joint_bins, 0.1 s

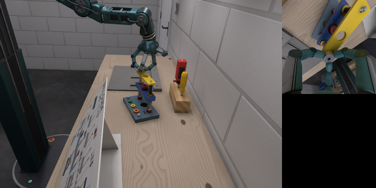R joints 16 59 32 14 -74 140, 627 -160 184, -28 -11 -95, -88 -36 30, 27, tips 0 -22 136, 19 11 136, -19 11 136. Torso joints 831. Base. Camera 580 -1007 547, 6 86 -51, 100 -4 4

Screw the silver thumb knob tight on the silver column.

128 130 124 121 133 147 21 128 128 128 128 128 128 128 128 128 128 128 128 128
